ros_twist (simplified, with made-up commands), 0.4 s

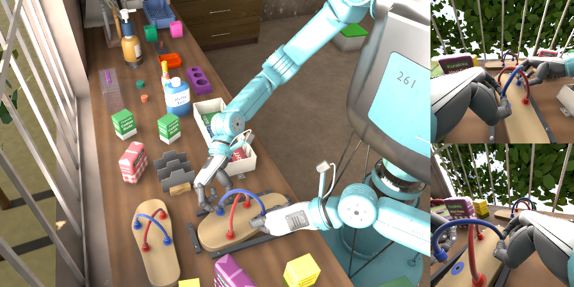R 559 -149 37, 9 73 -67, 100 -8 6, 0, tips 19 36 105, 19 54 107, 7 45 64. L 495 -72 58, -3 -66 -75, -100 5 0, 3, tips 18 -33 107, 18 -58 108, 7 -45 63. Base. Camera 824 225 707, -40 -60 -69, -83 56 0

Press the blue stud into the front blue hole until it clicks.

right_twist: {linear: {x: -0.002, y: -0.018, z: 0.014}, angular: {x: 0.00, y: 0.00, z: 0.00}}
right_gripper: {position: 0.018}
right_thumb: {thumb_x: -0.002, thumb_y: -0.042, thumb_z: 0.011}
right_index: {index_x: -0.006, index_y: 0.049, index_z: 0.011}
right_middle: {middle_x: -0.002, middle_y: 0.000, middle_z: 0.010}
left_twist: {linear: {x: 0.007, y: -0.009, z: -0.016}, angular: {x: -0.08, y: -0.03, z: 0.00}}
left_gripper: {position: 0.000}
left_thumb: {thumb_x: 0.000, thumb_y: 0.000, thumb_z: 0.000}
left_index: {index_x: 0.000, index_y: 0.000, index_z: 0.000}
left_middle: {middle_x: 0.000, middle_y: 0.000, middle_z: 0.000}
cmd_vel: {linear: {x: 0.000, y: 0.000}, angular: {z: 0.000}}
